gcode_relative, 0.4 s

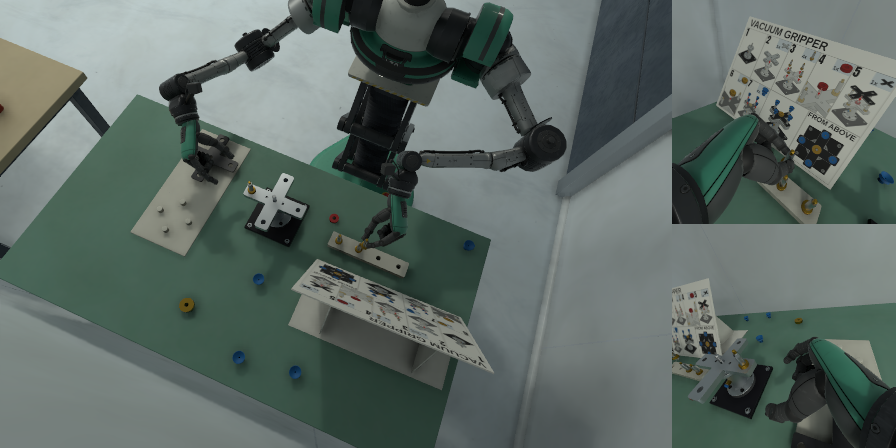R 580 -298 126, -1 77 -64, 100 1 0, 46, tips 15 5 124, 15 89 125, 6 44 74, -10 40 66, -21 39 59. L 602 134 115, 59 -45 -67, -61 -79 0, 0, tips 14 -35 124, 16 -57 126, 6 -44 65, -10 -41 58, -22 -41 53. Base. Camera 951 120 1004, -37 -8 -92, -39 92 8

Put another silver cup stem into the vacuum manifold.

T2 G91 G1 X16.2 Y-84.7 Z27.4 A0.0 B0.2 C-2.4 S0.0
T2 M100 (thumb) 1.3 -0.5 -0.4
